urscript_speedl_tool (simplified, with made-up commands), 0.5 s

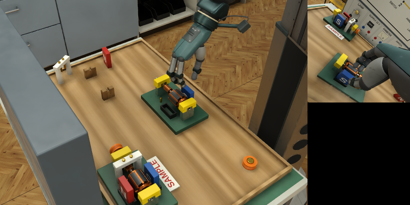R 82 551 674, 3 100 -5, -85 0 -53, 27, tips 15 26 125, 24 68 126, 6 68 126. Base. Camera 665, -1 69 73, 100 1 0

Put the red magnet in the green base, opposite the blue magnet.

speedl(in_tool([-0.041, 0.015, -0.007, 0.09, -0.06, 0.03]), a=5)
rq_move(168)
set_thumb([0.000, -0.008, 0.000])
set_index([0.000, 0.006, 0.000])
set_middle([0.000, 0.006, -0.001])
set_base([0.000, 0.000, 0.000])
